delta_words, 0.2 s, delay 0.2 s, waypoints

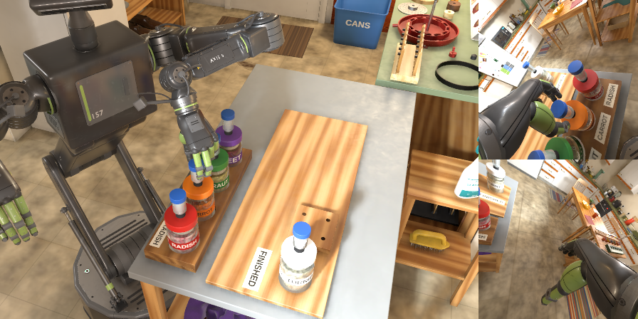R -446 710 609, 0 100 0, 65 0 -76, 96, tips 15 -12 123, 21 106 124, 4 106 125, -13 107 122, -28 104 102. L -110 792 838, 1 100 0, -51 0 86, 52, tips 15 -13 124, 24 -81 125, 6 -80 125, -10 -40 66, -21 -39 60. Base. Camera 991, 0 68 74, 100 0 0

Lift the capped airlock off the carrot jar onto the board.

R right 0 tipaway 0 L right 1 down 18 tipaway 0t500500500i500500500m500499500r500499500l500500499 B500500500
